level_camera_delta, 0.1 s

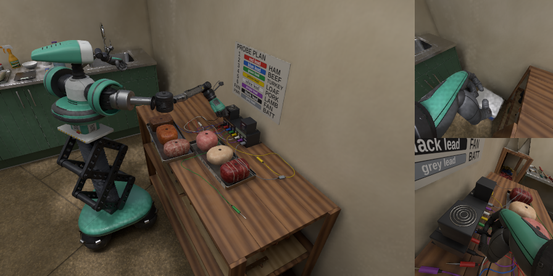R 106 795 1371, 31 94 16, 48 -1 -88, 0, tips 17 36 105, 18 57 108, 7 45 62, -10 43 56, -22 42 51. L -629 660 1847, 57 81 -15, -21 -3 -98, 11, tips 18 -29 106, 17 -66 108, 6 -44 74, -10 -40 66, -22 -40 59. Base. Camera 905, 0 57 82, 100 0 0

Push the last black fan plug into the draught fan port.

R504501508500499500499t504522486i505478483m500501499r499501499l500500500 L501501502500500500501i500500500m500500500r500500500l500500500 B500500500
